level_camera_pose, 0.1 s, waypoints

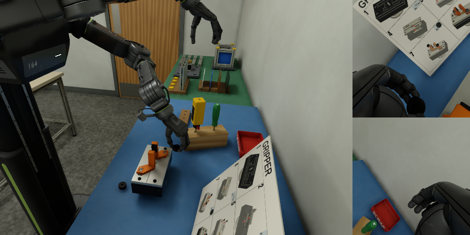R 97 130 727, 1 100 -1, 99 -1 13, 58, tips 12 4 105, 18 74 106, 3 75 106, -11 75 102, -23 77 91. L 13 450 552, 0 100 0, -90 0 44, 20, tips 12 -22 104, 20 -55 105, 5 -55 105, -8 -35 47, -18 -35 43. Base. Camera 570, 1 51 86, 100 -3 0
R524532432501600499599499513058t500500500i500500500m500500500r500500500l500500500 L503613388500600500410500544020t500500500i500500500m500500500r500500500l500500500 B500500500

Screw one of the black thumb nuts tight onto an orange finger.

R524532431502600499599499513059l500498500 L495610388500600500401500512006t502486496i499508498m500507497r500501501l500501501
